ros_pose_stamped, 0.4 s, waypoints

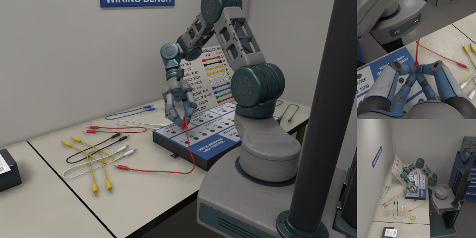R 375 -81 937, -52 47 -71, 85 19 -50, 2, tips 0 -13 155, 14 0 155, 0 8 153, -8 0 153. Base. Camera -93 601 1317, 53 -75 -41, -82 -58 0
pose: {position: {x: 0.3746, y: -0.0809, z: 0.9369}, orientation: {x: -0.637, y: -0.671, z: 0.011, w: 0.380}}
gripper: {position: 0.0022}
thumb: {thumb_x: 0.0000, thumb_y: -0.0127, thumb_z: 0.1546}
index: {index_x: 0.0136, index_y: 0.0000, index_z: 0.1551}
middle: {middle_x: 0.0000, middle_y: 0.0084, middle_z: 0.1529}
ring: {ring_x: -0.0084, ring_y: 0.0000, ring_z: 0.1529}
base: {forward: 0.0000, left: 0.0000, turn_left: 0.000}

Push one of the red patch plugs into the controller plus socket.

pose: {position: {x: 0.3681, y: -0.0954, z: 0.9132}, orientation: {x: -0.615, y: -0.639, z: 0.024, w: 0.461}}
gripper: {position: 0.0000}
thumb: {thumb_x: 0.0000, thumb_y: 0.0088, thumb_z: 0.1401}
index: {index_x: -0.0210, index_y: 0.0000, index_z: 0.1282}
middle: {middle_x: 0.0000, middle_y: -0.0211, middle_z: 0.1291}
ring: {ring_x: 0.0212, ring_y: 0.0000, ring_z: 0.1292}
base: {forward: -0.0001, left: 0.0000, turn_left: 0.000}
